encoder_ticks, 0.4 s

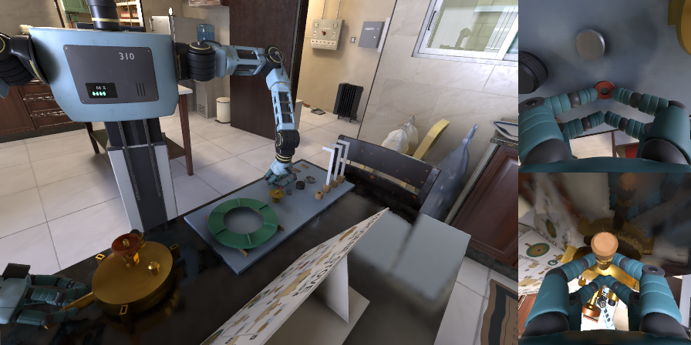R joints 45 42 -66 69 -63 62 -28, 494 -131 818, -5 78 -63, -88 -33 -34, 14, tips 18 -16 130, 19 14 130, -19 5 131, -19 -5 131. L joints 75 105 -124 110 -104 52 -80, 196 496 768, -14 0 -99, 1 -100 0, 15, tips 18 15 109, 19 -16 108, -19 -7 110, -19 6 110. Torso joints 726. Base. Camera 892 78 1302, -78 37 -51, 40 92 5
2563,2523,1299,2834,1334,2758,1729,14,18,-16,130,19,14,130,-19,5,131,-19,-5,131,2907,3246,636,3300,864,2636,1132,15,18,15,109,19,-16,108,-19,-7,110,-19,6,110,726,0,0,2048

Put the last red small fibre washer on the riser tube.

2563,2523,1299,2835,1334,2758,1731,0,18,-3,125,20,-7,120,-19,-17,118,-19,16,119,2906,3254,644,3307,864,2645,1129,0,18,12,108,19,-11,106,-19,-4,106,-19,4,106,726,0,0,2048
